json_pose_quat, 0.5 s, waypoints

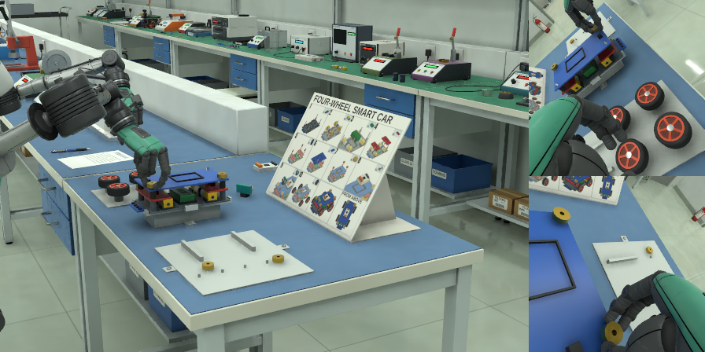R 524 -145 112, 0 0 -100, 63 -78 0, 16, tips 14 31 124, 24 62 125, 5 62 124, -11 43 56, -22 42 51. L 568 233 137, 0 0 -100, 0 100 0, 31, tips 15 -23 124, 24 -70 125, 6 -70 125, -10 -40 66, -22 -39 60. Base. Camera 16 -1727 583, 43 86 -27, 89 -45 -1
{"right": {"position": [0.524, -0.145, 0.112], "rotation": [0.002, -0.943, -0.334, -0.002], "gripper": 0.016, "thumb": [0.014, 0.031, 0.124], "index": [0.024, 0.062, 0.125], "middle": [0.005, 0.062, 0.124], "ring": [-0.011, 0.043, 0.056], "little": [-0.022, 0.042, 0.051]}, "left": {"position": [0.568, 0.233, 0.137], "rotation": [0.002, -0.002, -1.000, 0.000], "gripper": 0.031, "thumb": [0.015, -0.023, 0.124], "index": [0.024, -0.070, 0.125], "middle": [0.006, -0.070, 0.125], "ring": [-0.010, -0.040, 0.066], "little": [-0.022, -0.039, 0.060]}, "base": [0.000, 0.000, 0.000]}

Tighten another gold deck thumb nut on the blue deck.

{"right": {"rotation": [0.000, -0.995, 0.102, 0.001], "gripper": 0.001, "thumb": [0.016, 0.045, 0.119], "index": [0.022, 0.056, 0.123], "middle": [0.005, 0.057, 0.122]}, "left": {"middle": [0.007, -0.070, 0.125], "ring": [-0.010, -0.041, 0.065], "little": [-0.021, -0.039, 0.060]}}
